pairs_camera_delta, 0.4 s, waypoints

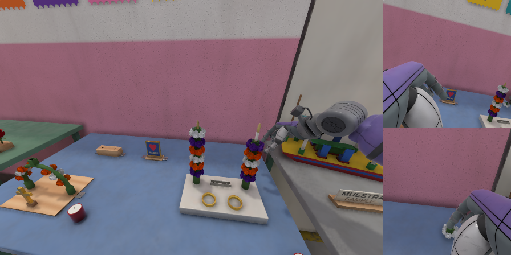R 278 63 514, -47 71 53, 31 -43 85, 38, tips 15 10 125, 15 83 126, 7 44 74, -10 40 66. L -386 53 94, 74 46 49, 15 61 -78, 42, tips 15 -8 124, 15 -86 125, 7 -44 74, -10 -41 66. Base. Head -6 26. Camera 448, 0 -90 -43

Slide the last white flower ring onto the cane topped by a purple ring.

R: position x=+29 y=+39 z=+147 rotation rx=+0.2 ry=+25.0 rz=+11.9 grip=+1 thumb thumb_x=+0 thumb_y=-1 thumb_z=+0 index index_x=+0 index_y=+2 index_z=+0 middle middle_x=+0 middle_y=+0 middle_z=+0 ring ring_x=+0 ring_y=+0 ring_z=+0 | L: position x=+0 y=+0 z=+0 grip=+1 thumb thumb_x=+0 thumb_y=+0 thumb_z=+0 index index_x=+0 index_y=+0 index_z=+0 middle middle_x=+0 middle_y=+0 middle_z=-1 ring ring_x=+0 ring_y=+0 ring_z=+0 | base forward=+0 left=+0 turn_left=+0.0 | head pan=+0.1 tilt=+0.1
